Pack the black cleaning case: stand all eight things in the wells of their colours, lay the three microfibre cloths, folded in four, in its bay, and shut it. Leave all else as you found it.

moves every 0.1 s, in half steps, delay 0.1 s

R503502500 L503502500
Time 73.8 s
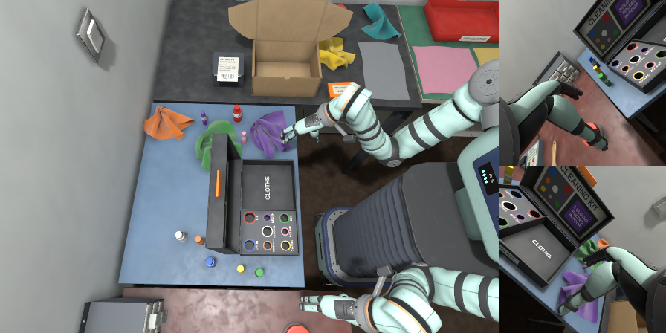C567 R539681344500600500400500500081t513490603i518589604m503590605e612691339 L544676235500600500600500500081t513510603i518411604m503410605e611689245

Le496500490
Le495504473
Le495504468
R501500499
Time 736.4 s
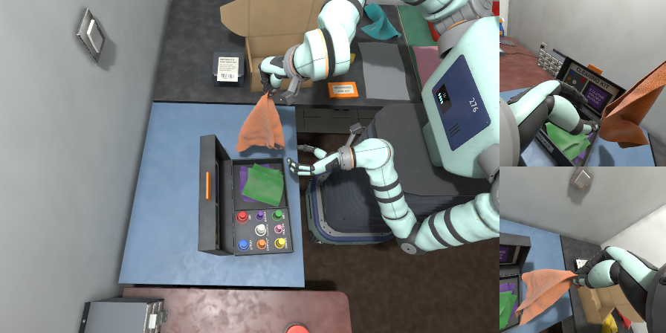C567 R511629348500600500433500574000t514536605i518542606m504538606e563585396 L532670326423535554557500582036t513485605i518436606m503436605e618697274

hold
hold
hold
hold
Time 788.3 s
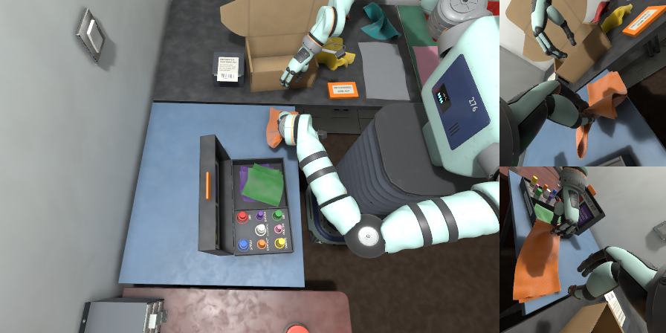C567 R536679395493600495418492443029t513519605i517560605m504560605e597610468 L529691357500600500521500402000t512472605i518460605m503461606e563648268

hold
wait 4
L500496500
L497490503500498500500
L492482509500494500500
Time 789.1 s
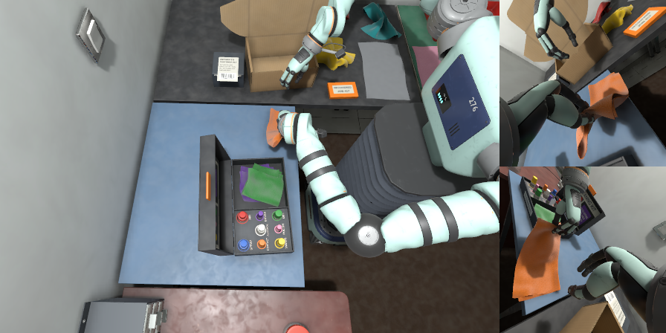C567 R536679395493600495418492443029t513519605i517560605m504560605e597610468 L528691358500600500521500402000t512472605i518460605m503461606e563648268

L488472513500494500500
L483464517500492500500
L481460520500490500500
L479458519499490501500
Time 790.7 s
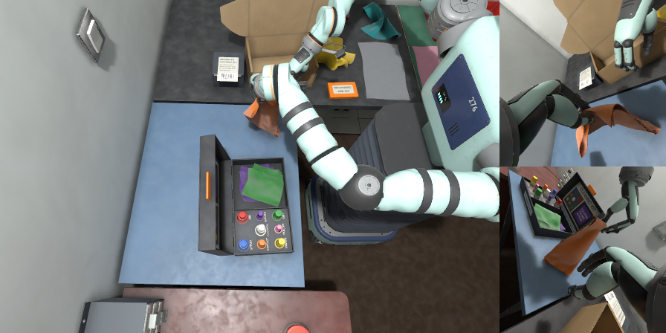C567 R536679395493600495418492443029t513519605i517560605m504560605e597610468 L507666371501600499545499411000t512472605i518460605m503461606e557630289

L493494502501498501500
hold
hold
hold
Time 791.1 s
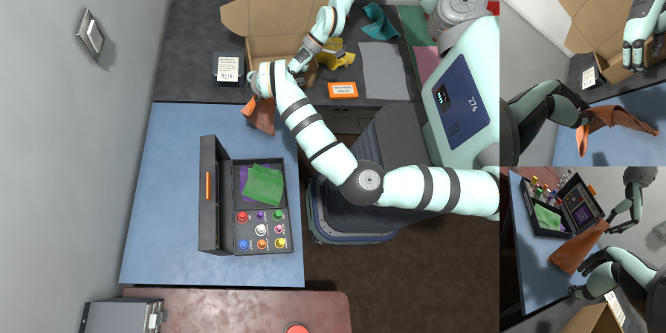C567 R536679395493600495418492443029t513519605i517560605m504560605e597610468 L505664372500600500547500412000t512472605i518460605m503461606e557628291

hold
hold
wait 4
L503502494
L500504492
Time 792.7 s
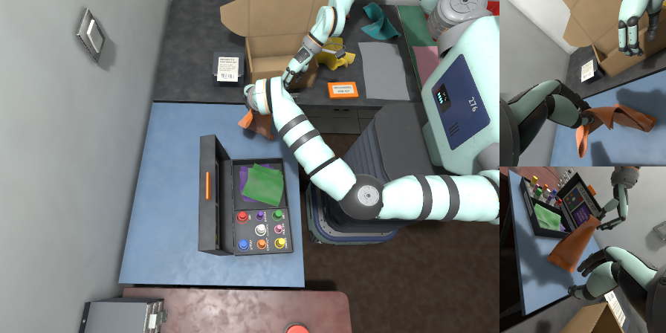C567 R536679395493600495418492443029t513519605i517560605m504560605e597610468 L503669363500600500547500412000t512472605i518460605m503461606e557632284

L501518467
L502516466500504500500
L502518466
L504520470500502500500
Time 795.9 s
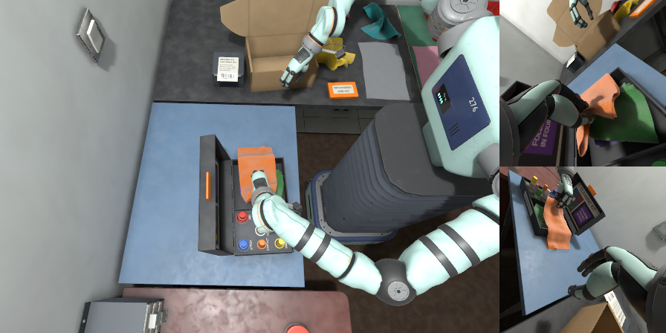C567 R536679395493600495418492443029t513519605i517560605m504560605e597610468 L508695312496599517525517405000t512472605i518460605m503461606e576655245

L505496472
L504496473e504488484
L504494473
L505494474
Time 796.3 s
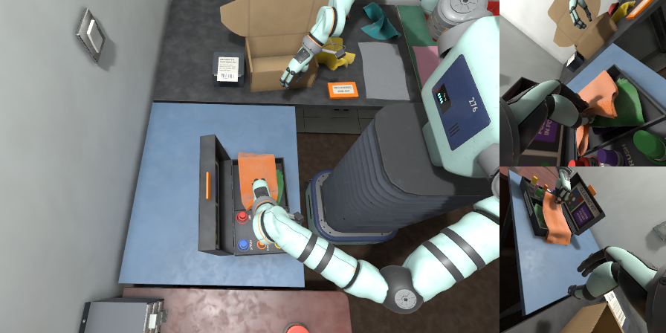C567 R536679395493600495418492443029t513519605i517560605m504560605e597610468 L508695306496599517524517405000t512472605i518460605m503461606e578654242

L505494477
L504494482
L503496486
hold
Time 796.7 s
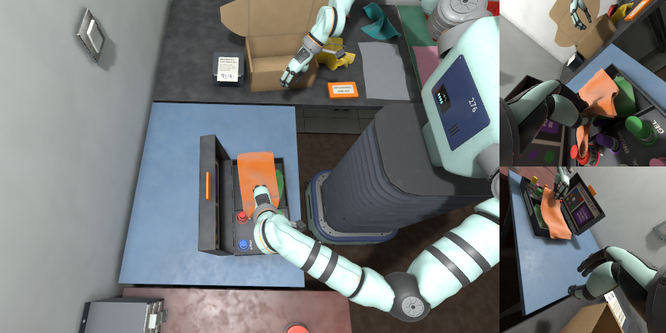C567 R536679395493600495418492443029t513519605i517560605m504560605e597610468 L509693301496599516524517405000t512472605i518460605m503461606e579653239

L503500497
hold
hold
hold
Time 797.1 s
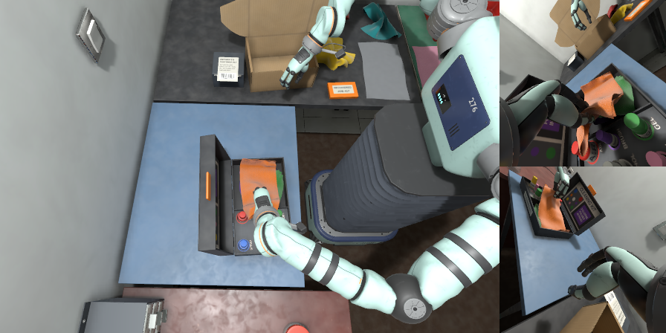C567 R536679395493600495418492443029t513519605i517560605m504560605e597610468 L509693300496599516524517405000t512472605i518460605m503461606e580652238

hold
hold
L501502501
hold
hold
L503500500
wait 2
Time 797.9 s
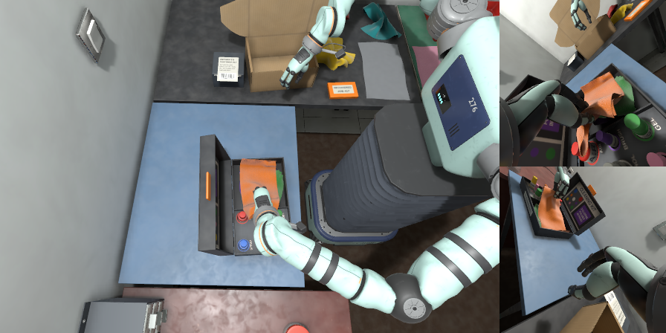C567 R536679395493600495418492443029t513519605i517560605m504560605e597610468 L509693300496599516524517405000t512472605i518460605m503461606e579652238

L501500499
L503500497
L503498494500502500500
L503496491
L501494490
L501492490
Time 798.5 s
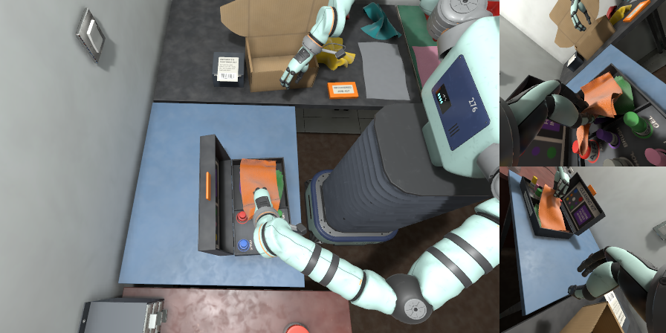C567 R536679395493600495418492443029t513519605i517560605m504560605e597610468 L509692299496599516524517404000t512472605i518460605m503461606e580652238

L501492487
L503492486500502500500
L503494489
L501496493
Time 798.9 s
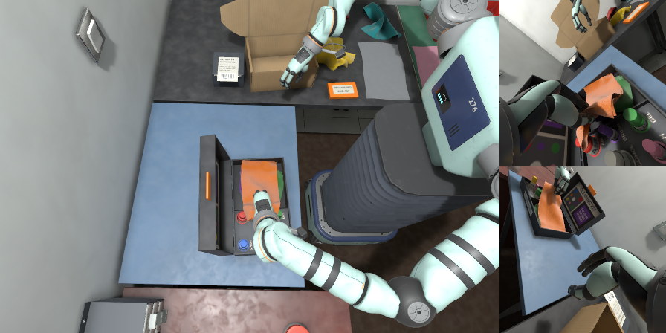C567 R536679395493600495418492443029t513519605i517560605m504560605e597610468 L509690296496599517523517404000t512472605i518460605m503461606e580651237

L501498496
L503498497
L503500497
hold
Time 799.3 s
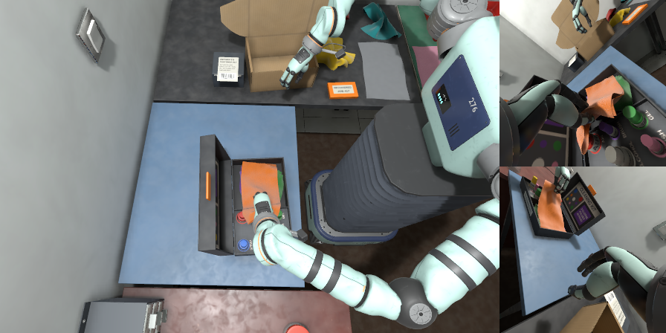C567 R536679395493600495418492443029t513519605i517560605m504560605e597610468 L509689295496599517523517404000t512472605i518460605m503461606e580650236

hold
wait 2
L503500497
L503498494
L503496491
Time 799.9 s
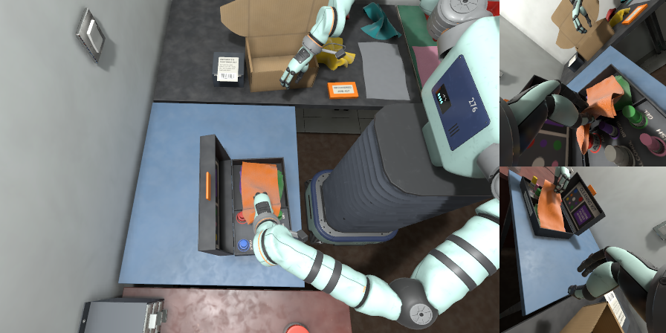C567 R536679395493600495418492443029t513519605i517560605m504560605e597610468 L509689295496599517523517404000t512472605i518460605m503461606e580650236

L503498491
L501500496
L501500499
hold
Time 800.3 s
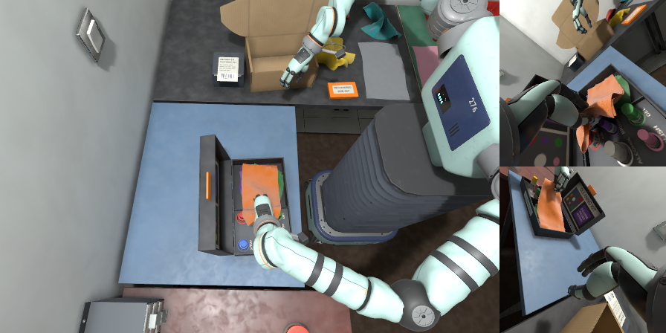C567 R536679395493600495418492443029t513519605i517560605m504560605e597610468 L509688293496599517523517404000t512472605i518460605m503461606e581650235

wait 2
L503500503499502501500
L502502507496502499500
L502502516491502497500
L502500524486502497500
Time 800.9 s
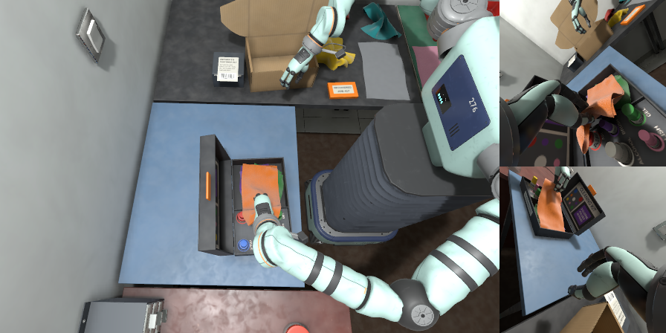C567 R536679395493600495418492443029t513519605i517560605m504560605e597610468 L509688294497599515522515404000t512472605i518460605m503461606e580649236

L503502528483502498500
L504502531480504498500
L502502532480504498500
L502502532482504496500
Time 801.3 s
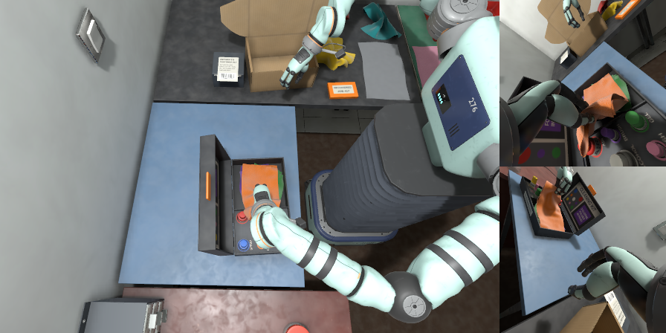C567 R536679395493600495418492443029t513519605i517560605m504560605e597610468 L509689299499600503520503402000t512472605i518460605m503461606e575646240

L504504531482504496500
L502506530480504498500
L503508528483504498500
L503510528484504499500
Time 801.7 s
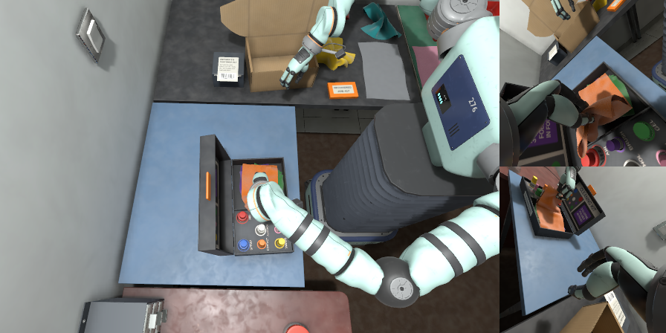C567 R536679395493600495418492443029t513519605i517560605m504560605e597610468 L509689305502599490517490402000t512472605i518460605m503460606e569643247

L502510527484504499500
L503510525483504498500
L503512525483504498500
L503512525484504499500
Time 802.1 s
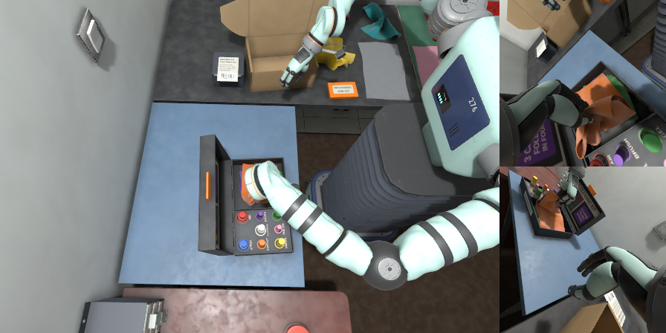C567 R536679395493600495418492443029t513519605i517560605m504560605e597610468 L509691311503597477514477404000t512472605i518460605m503460606e565641254

L505510521487504499500
L503508517489502500500
L503506514492502500500
L502504507494502500500
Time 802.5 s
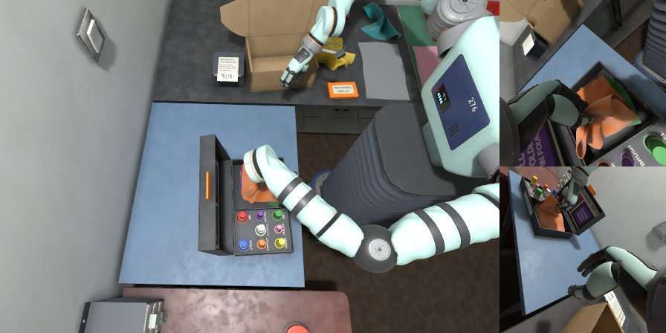C567 R536679395493600495418492443029t513519605i517560605m504560605e597610468 L510694317504594465511465407000t512472605i518460605m503460606e562640262

hold
hold
hold
hold
hold
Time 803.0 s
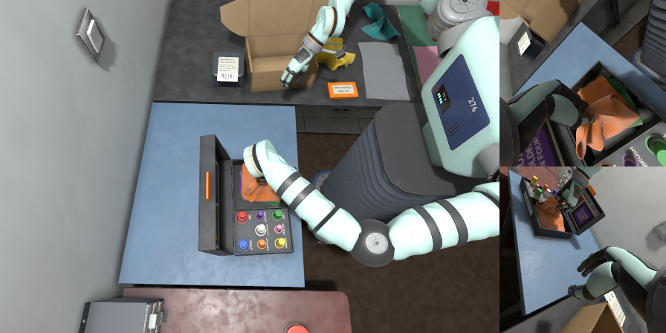C567 R536679395493600495418492443029t513519605i517560605m504560605e597610468 L509694318504593463510462408000t512472605i518460605m503460606e561640263

hold
L503500497
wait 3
L503504500
L503506503499500499500
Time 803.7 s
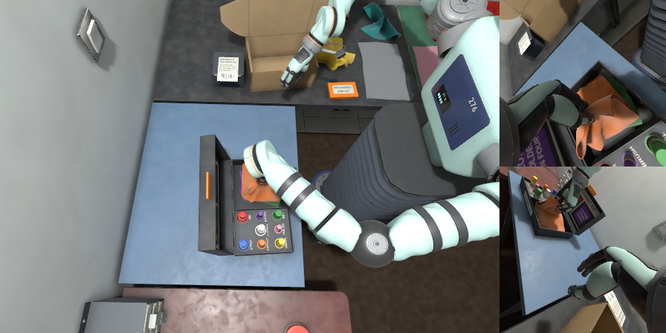C567 R536679395493600495418492443029t513519605i517560605m504560605e597610468 L510694317504593463510462408000t512472605i518460605m503460606e561640263

L504508507496500499500
L503510511494502500500
L503512514494502500500
L503514514494502500500
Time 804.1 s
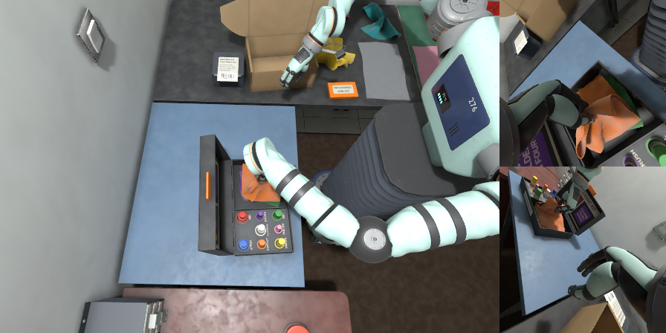C567 R536679395493600495418492443029t513519605i517560605m504560605e597610468 L510696319504592460509460409000t512472605i518460605m503460606e561640266

L503514514493502502500
L503514514493500502500
L503516514494500500500
L503516511494500500500
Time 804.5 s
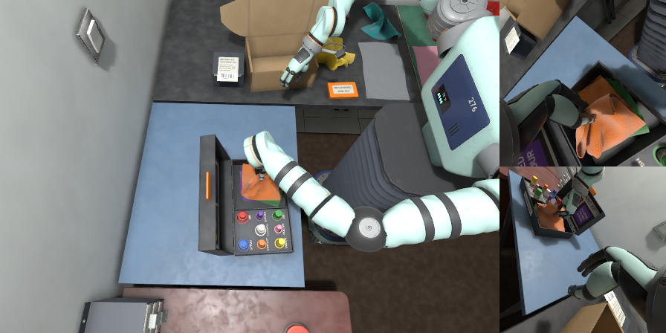C567 R536679395493600495418492443029t513519605i517560605m504560605e597610468 L510699323504589456508455411000t512472605i518460605m503460606e560641271

L504516510494500500500
L503516508494500500500
L503514508
L503510506497500500500
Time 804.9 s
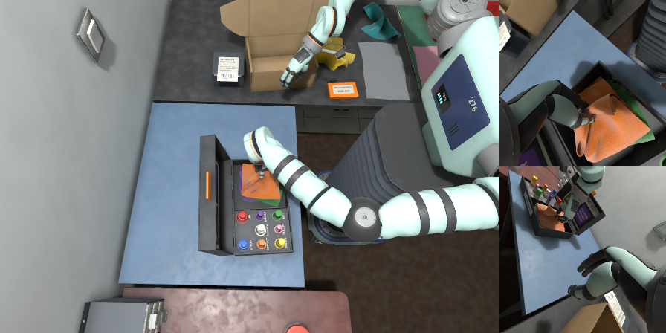C567 R536679395493600495418492443029t513519605i517560605m504560605e597610468 L510702325504588452508452413000t512472605i518460605m503460606e559642276

L503508503
L501506501
hold
hold
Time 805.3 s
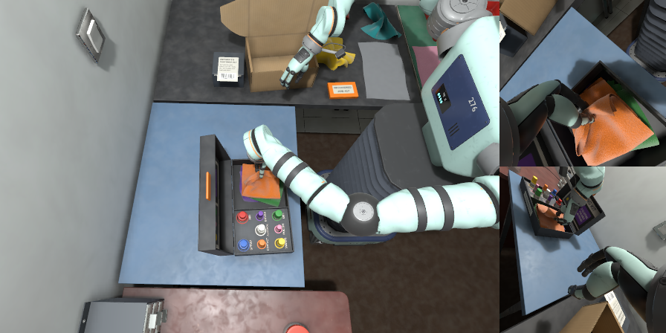C567 R536679395493600495418492443029t513519605i517560605m504560605e597610468 L510704326505587450508450414000t512472605i518460605m503460606e559643278

hold
Lt503475490i498513494m501507496
L504500498503500500500t502488495i499500499m500496499
L503498500506500500500t501504499i500485501m500484501
L501498501507500501500t501510500i500480501m501479501
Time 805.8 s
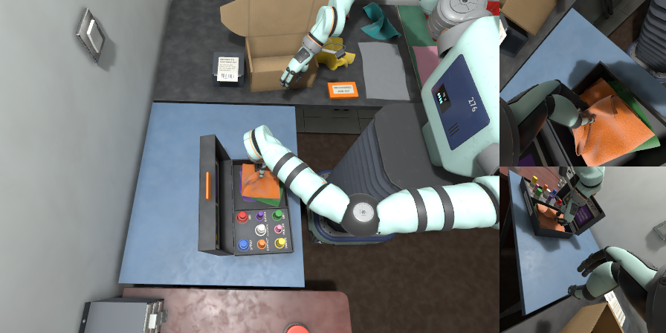C567 R536679395493600495418492443029t513519605i517560605m504560605e597610468 L510704327505587451508451413000t512472605i518460605m502460606e560643278

L501498501508500500500t500513500i500479499m501481499
L501496501510500501500t500510500i500487499m501490499
L503496503511500503500t500504500i500495500m501497499
L504496501513500501500i500500501
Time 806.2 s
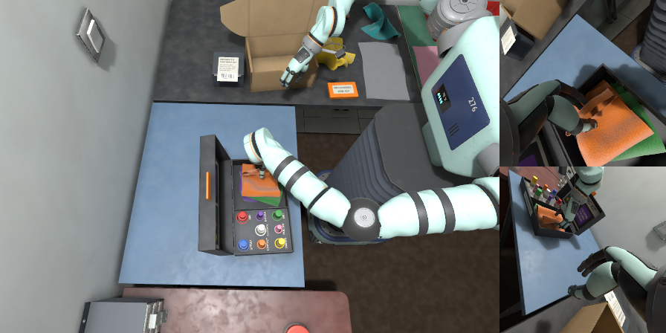C567 R536679395493600495418492443029t513519605i517560605m504560605e597610468 L510703328504590458508457410031t513482604i518438605m503438605e560643276

L503498500511500500500i500501500m500501500
L503498503510500501500t500499500
L503498503510500501500
L501498501508500500500
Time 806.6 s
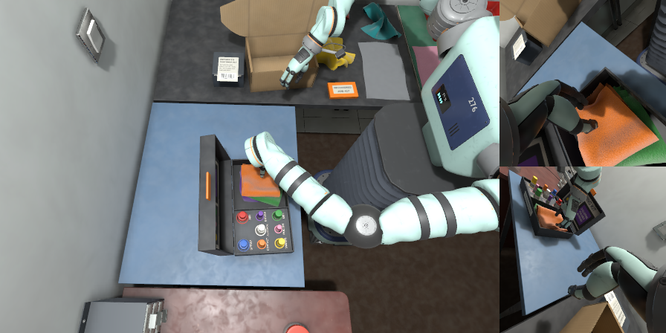C567 R536679395493600495418492443029t513519605i517560605m504560605e597610468 L510702329503594465509465407031t513482605i518439605m504439605e561645273

L503498500506500500500
hold
L501502499501500501500
hold
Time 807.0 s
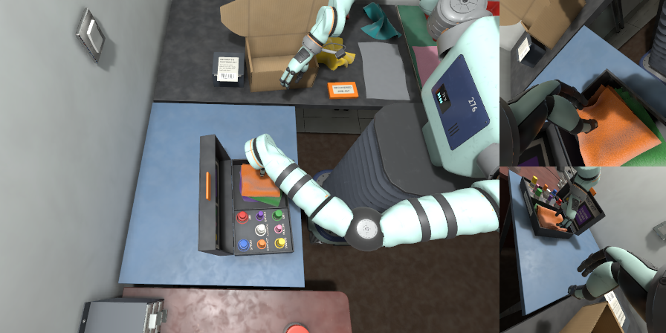C567 R536679395493600495418492443029t513519605i517560605m504560605e597610468 L510702329503595469509468406030t513482605i518439605m504439605e561645271

hold
L503498497501500499500
L503492497503500500500
L503486497504498501500
L503480497507498501500
